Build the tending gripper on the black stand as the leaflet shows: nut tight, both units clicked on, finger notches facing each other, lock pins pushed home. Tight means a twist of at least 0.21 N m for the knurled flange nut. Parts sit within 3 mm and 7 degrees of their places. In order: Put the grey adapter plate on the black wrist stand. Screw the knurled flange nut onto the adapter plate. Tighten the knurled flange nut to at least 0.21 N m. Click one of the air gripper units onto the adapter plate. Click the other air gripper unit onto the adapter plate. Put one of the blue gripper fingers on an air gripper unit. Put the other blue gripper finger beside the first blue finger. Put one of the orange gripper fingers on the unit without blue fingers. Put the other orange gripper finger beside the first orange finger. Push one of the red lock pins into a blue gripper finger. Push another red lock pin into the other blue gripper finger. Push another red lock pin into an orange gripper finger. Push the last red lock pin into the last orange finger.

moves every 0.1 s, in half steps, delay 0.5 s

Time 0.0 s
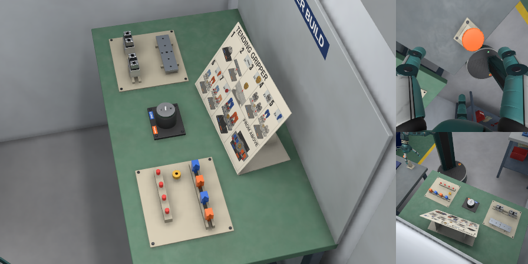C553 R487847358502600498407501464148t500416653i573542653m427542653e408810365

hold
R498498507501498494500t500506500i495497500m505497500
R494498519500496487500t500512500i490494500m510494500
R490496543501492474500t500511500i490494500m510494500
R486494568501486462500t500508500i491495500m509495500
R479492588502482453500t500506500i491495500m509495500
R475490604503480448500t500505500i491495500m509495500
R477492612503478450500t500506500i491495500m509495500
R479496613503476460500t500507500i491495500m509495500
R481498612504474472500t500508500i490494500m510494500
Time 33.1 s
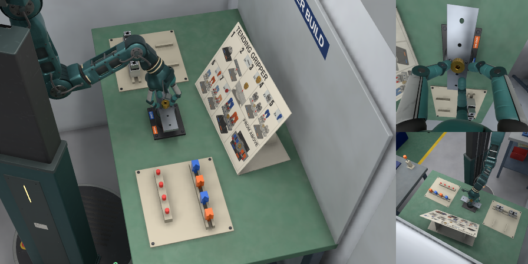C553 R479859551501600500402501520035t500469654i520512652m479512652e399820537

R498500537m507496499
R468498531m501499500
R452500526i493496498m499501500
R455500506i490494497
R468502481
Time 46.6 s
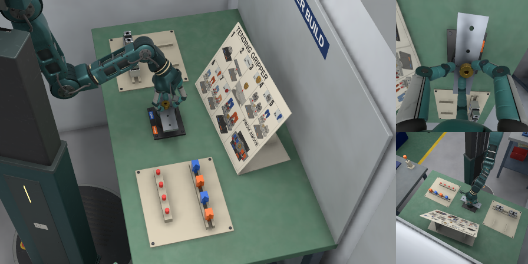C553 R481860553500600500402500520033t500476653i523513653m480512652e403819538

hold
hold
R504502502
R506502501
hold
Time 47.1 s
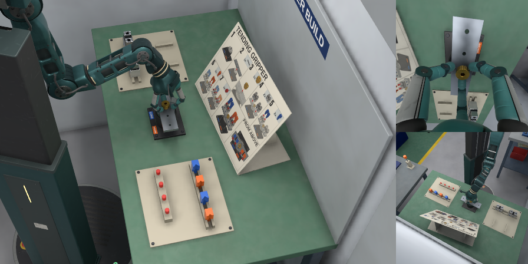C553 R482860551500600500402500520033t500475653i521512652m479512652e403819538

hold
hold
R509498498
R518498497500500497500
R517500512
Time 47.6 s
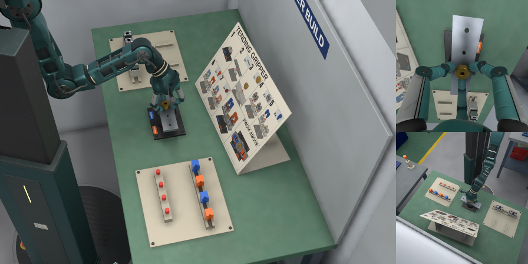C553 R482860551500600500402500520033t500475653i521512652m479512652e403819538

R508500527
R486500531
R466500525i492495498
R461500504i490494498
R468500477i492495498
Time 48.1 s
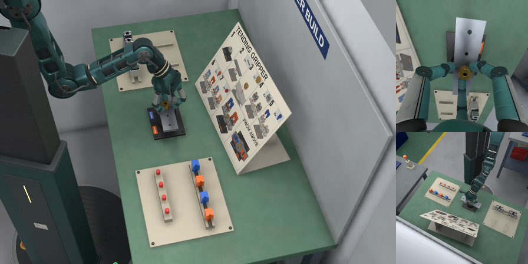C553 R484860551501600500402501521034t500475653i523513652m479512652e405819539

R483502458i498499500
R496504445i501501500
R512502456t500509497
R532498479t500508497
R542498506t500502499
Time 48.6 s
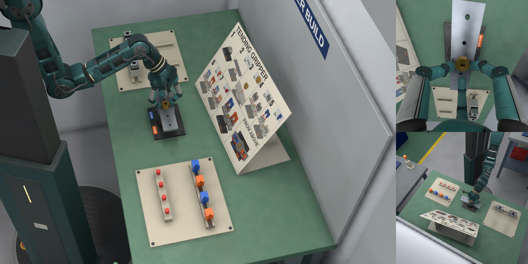C553 R479860556502600500402502520034t500472653i521512652m479512652e399820537

R546500525499502498500t500499501m507496498
R529502536t500498501m510494497
R500502537m507496497
R475498524m501499500
R458500511
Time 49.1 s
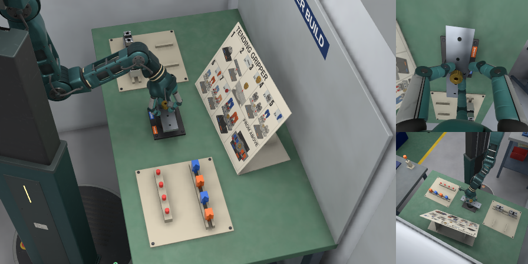C553 R481860547500600501402500520037t500477651i521512652m471517655e403819537

R472500499i491495498m498501501
R494502489
R505502486i499499500
hold
Ri501501500
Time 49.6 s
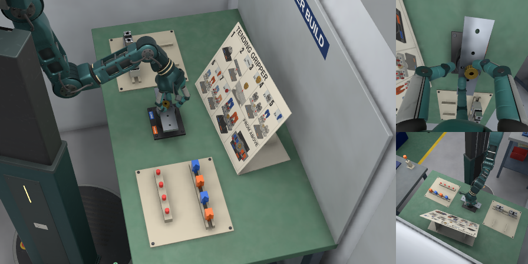C553 R484860553501600500402501521036t500475652i527515654m480512652e403819538

hold
hold
R500500503
R503500500t500505500i496498500m505497500
hold
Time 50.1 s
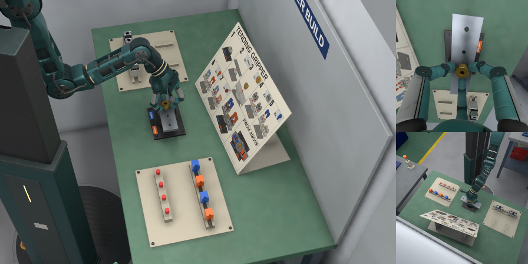C553 R482860551501600500402501521032t500475652i520512652m479512653e402819538

Rt500505500i496498500m505497500
Ri499500500m502499500
Rt500509496i488493494m513493493
Rt500518490i477487486m524486485
Rt500525485i470482478m531482477
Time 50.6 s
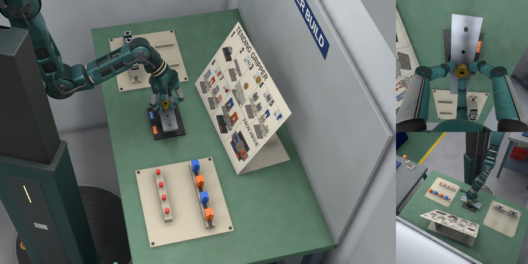C553 R482860552501600500402501521027t500479653i519511653m482511653e402819538

Rm530483478
R500498500500504500500i471483480
R500498500500512500500t500523487m529483479
R500500500500520500500
R501500502500526500500
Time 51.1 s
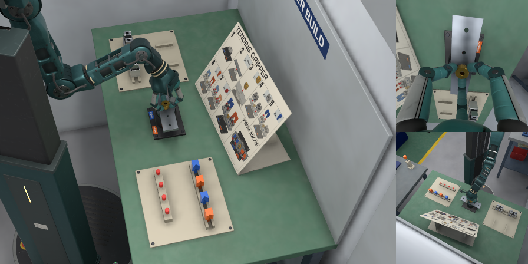C553 R482860552501600500402501521021t500481652i517510652m484509652e402819538

R501500502500530503500
R500500500500532500500
R500500500500534500500
R500500500500534500500
R500500500500532500500
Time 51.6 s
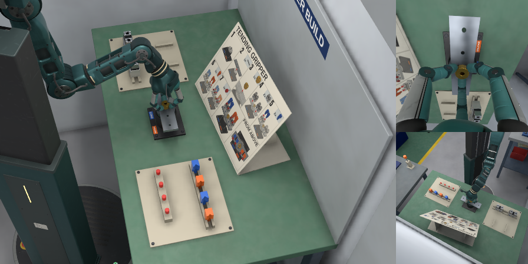C553 R482860552501600500405501531021t500481652i517510651m484509652e404819538

R500500500500532500500
R500500500498534501500
R498500501498534501500
R498500501500534500500
R498498501500534500500
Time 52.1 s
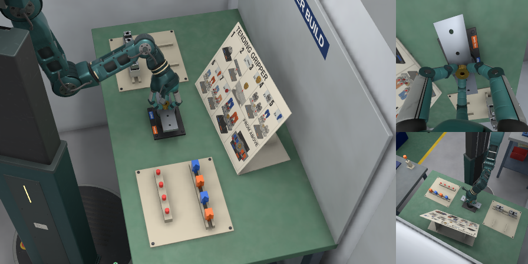C553 R482860552501600500419500558021t500481651i517510651m484509652e407818540

R498498501500532500500
R498500501500534500500
R498500501500530500500
R497500500501520502500
R497500500501514502500
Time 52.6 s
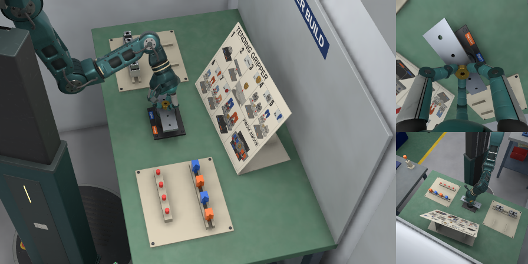C553 R482860551500600500440500580021t500482651i517510651m484509652e411817542

R497500500498514501500
R497500500498514501500
R497500500500514500500
R497500500500514500500
R497500500500514500500
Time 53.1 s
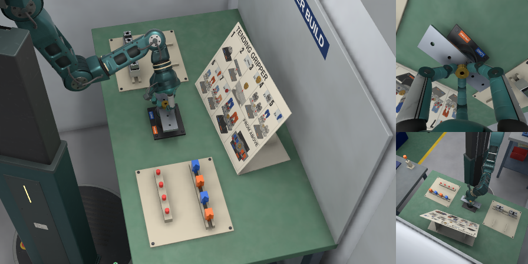C553 R482860552500600500459500591021t500481651i517510652m485509651e414816544

R500498500500514500500
R500498500500514500500
R500500500500514500500
R500500500500512500500
R500498500500510500500
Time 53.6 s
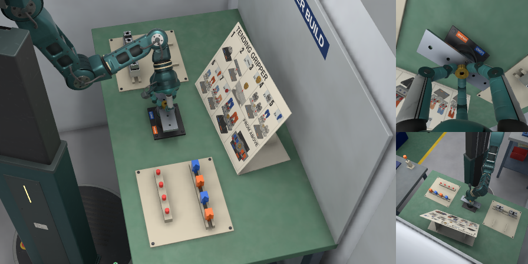C553 R482860552500600499469501595021t500480652i516509651m484509652e416816545

hold
hold
hold
hold
R500498497i473483480
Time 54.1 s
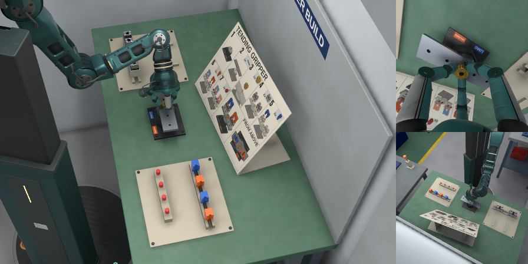C553 R482860552500600499478501598021t500480652i516509651m484509652e418815545

R499498496
Rt500525486i473483480m528483479
Ri473483480m528483479
Ri473483480m528483479
Ri473483480m528482479
Rt500513494i485490492m515490491
Rt500499500i499500500m501500500
Ri501500500m499500500
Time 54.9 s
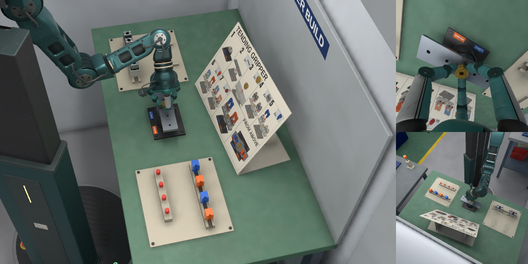C553 R482860552500600500479501598021t500480652i516509651m484509652e418815545

Rt500498500i501500500m499500500
Rt500498500i501501499m500500499
Rt500497500i501501499m499500499
Ri503502499m498501499
Ri502501500
Rt500499500
Rt500498500i502501500m498501500
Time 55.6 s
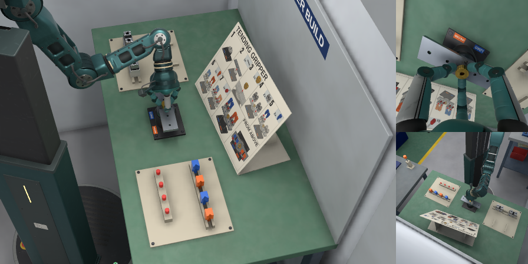C553 R482860551500600499480501598027t500478652i519511652m481511653e418815545

Ri502501501m498501501
Rm498501501
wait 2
R500494500t500494500i505503500m494503500
R500486500502500499500t500492501i507504500m493504500
R496474505502498493500
R491464512505494486500t500497500
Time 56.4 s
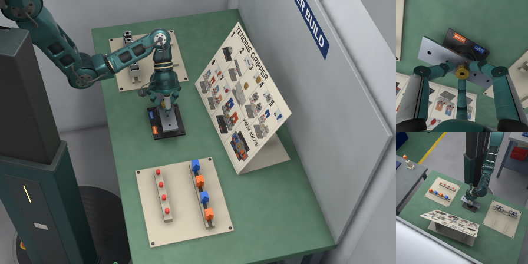C553 R482860551500600499480501598036t500474652i523513652m477513652e418815545

R482460523507486472500
R471462534510478460500
R457466550512470449500
R450472563514464445500
R445484576513458450500
R443496585510454460500
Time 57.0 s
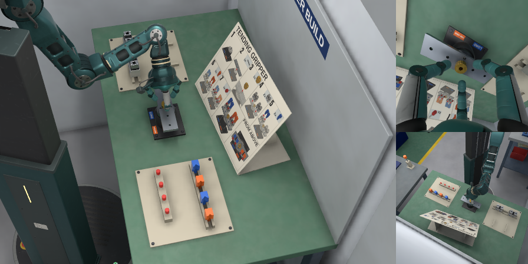C553 R481854553508600502477500597051t500466652i530517652m471517653e412817544

R443508590507450472500
R443516595502448483500
R440524597495448494500
R439524596492450499500
R446522588490454503500
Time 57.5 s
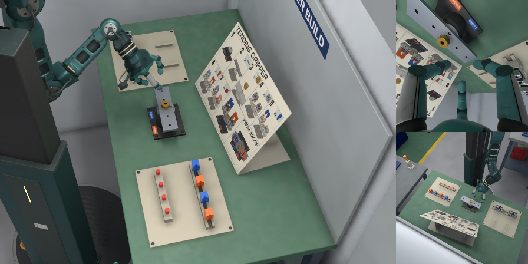C553 R469846571548585521448508585052t500466652i530517652m471517653e386820529

R453518575487458502500
R465510554490470500500
R478506534496482501500
R491504514498490501500
R498500504
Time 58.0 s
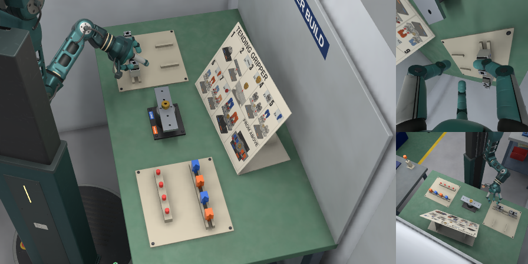C553 R453850596541582541416516552052t500466652i530517652m471517653e387819525

hold
R500500500
hold
hold
hold
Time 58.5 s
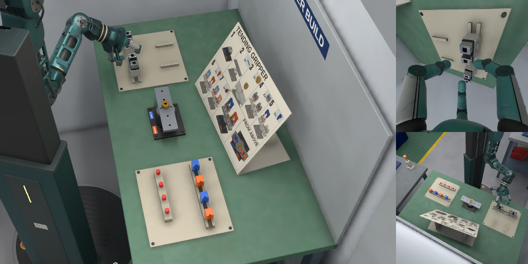C553 R447853607533585542408519533052t500466652i530517652m471517653e388820528

R500502500
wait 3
R502504503490500507500
R506510508479500516500
R514520515465502526500
R516528521454502535500
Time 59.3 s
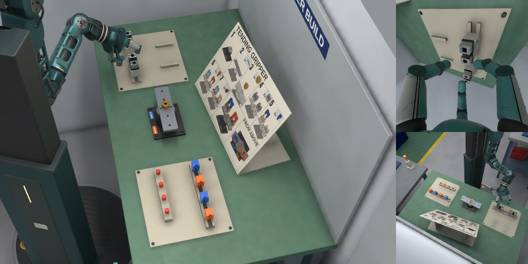C553 R447853607532584543408519533052t500466652i530517652m471517653e388820528

R516530521454500535500
R513532518462500529500
R507536510476500518500
R503536500489500508500
R499536498
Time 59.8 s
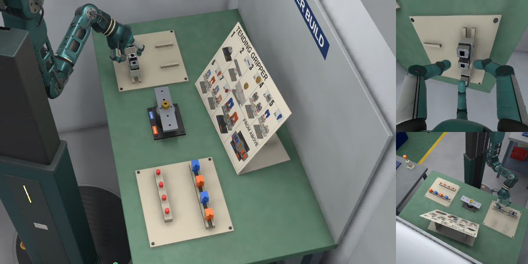C553 R448858609516597520405509531052t500466652i530517652m471517653e396819545

R500534500500500500500
R500528500
R501518502
R498508501
R500502500
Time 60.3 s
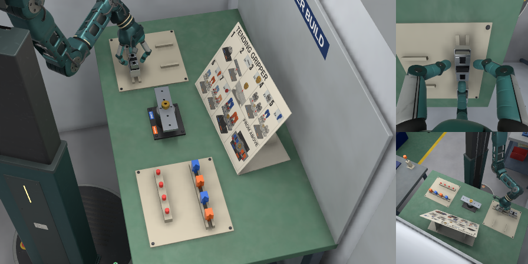C553 R450868611500600500405500530052t500466652i530517652m471517653e403816558

hold
hold
Rt500502500i498499500m503499500
Rt500504500i496498500m504497500
Rt500504500i496498500m504497500
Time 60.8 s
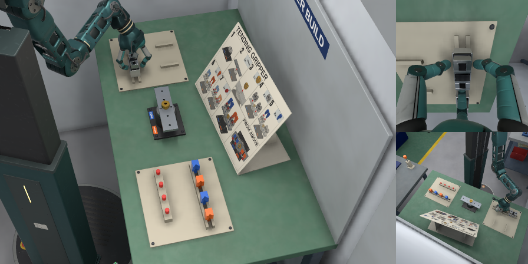C553 R450872611500600500404500529052t500466652i530517652m471517653e403816557

Rt500504500i496498500m504497500
Rt500504500i496497500m504497500
Rt500504500i500500499m501500500
Rt500501500i498499499m502499499
Rt500512495i482490492m518490492
Rt500525488i467481481m533481480
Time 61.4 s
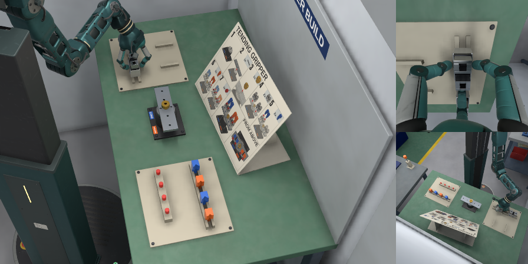C553 R450872611500600500404500530044t500470652i527516653m474515653e403816557

Rt500533481i459477470m540477469
Rm538478471
R499494498i461477471m535480473
R499490498
R500478497502500499500i461477471
R506464491502500496500
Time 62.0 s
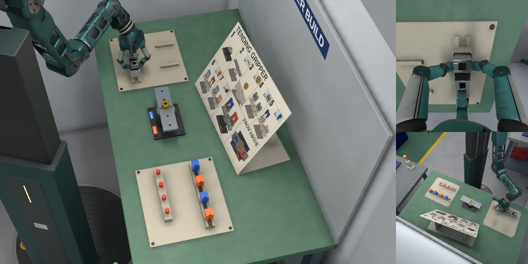C553 R450872611500600500404500530034t500474652i524514652m480512651e403816558

R514452472507500490500
R521448452514500485500
R531450427519500478500
R537450410521500472500
R541448402517500472500
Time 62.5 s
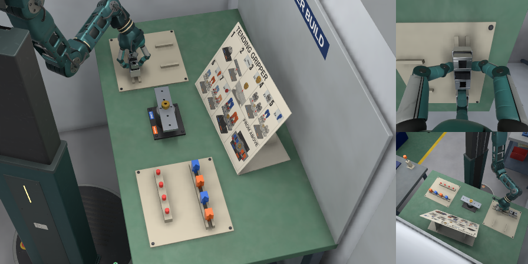C553 R450869610501600501404500530034t500475651i524514651m481511651e402816556

R540446400511502474500i461476471
R540446403504502482500i461476471m534480474
R540450403496502491500i461476470
R546460401490502500500i461476470
R550474400486502511500i461476470
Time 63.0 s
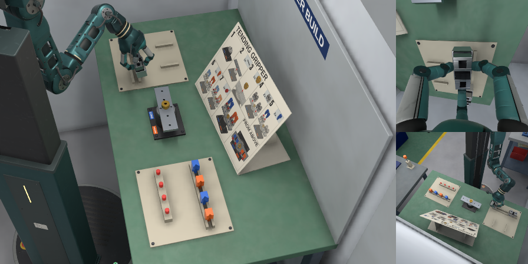C553 R458855593520597516406514531033t500475651i524514651m481511651e392820536

R556492401483502520500i461475470
R558510404482500529500i461475471
R553526418483500530500i462475471
R545536434488500527500i462475471
R529536456492500519500i462475471
